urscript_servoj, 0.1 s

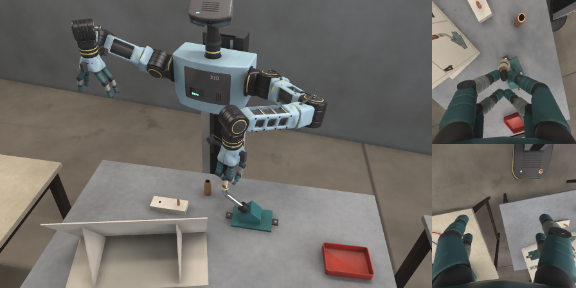R joints 152 70 -116 108 -60 115 129, 363 -333 326, 0 0 -100, 0 100 0, 112, tips 19 -66 131, 19 66 131, -19 66 131, -19 -66 131. L joints 103 48 -88 92 -80 102 -152, 501 232 203, 0 0 -100, -96 28 0, 7, tips 18 11 131, 19 -12 131, -19 -7 131, -19 6 131. Torso joints 670. Base. Camera 1244 455 972, -73 -27 -63, -35 94 1
servoj([2.6563, 1.2200, -2.0309, 1.8766, -1.0510, 2.0052, 2.2586]) # right
rq_move(0) # right
set_thumb([0.019, -0.066, 0.131]) # right
set_index([0.019, 0.066, 0.131]) # right
set_middle([-0.019, 0.066, 0.131]) # right
set_ring([-0.019, -0.066, 0.131]) # right
servoj([1.8038, 0.8421, -1.5280, 1.5995, -1.4035, 1.7794, -2.6447]) # left
rq_move(240) # left
set_thumb([0.018, 0.011, 0.131]) # left
set_index([0.019, -0.012, 0.131]) # left
set_middle([-0.019, -0.007, 0.131]) # left
set_ring([-0.019, 0.006, 0.131]) # left
set_torso([0.670])
set_base([0.000, 0.000, 0.0000])

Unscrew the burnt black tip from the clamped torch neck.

servoj([1.8039, 0.8442, -1.5294, 1.6030, -1.4026, 1.7787, -2.5998]) # left
rq_move(255) # left
set_thumb([0.018, -0.010, 0.119]) # left
set_index([0.019, 0.019, 0.112]) # left
set_middle([-0.019, 0.021, 0.111]) # left
set_ring([-0.019, -0.022, 0.111]) # left
set_base([0.000, 0.000, -0.0001])
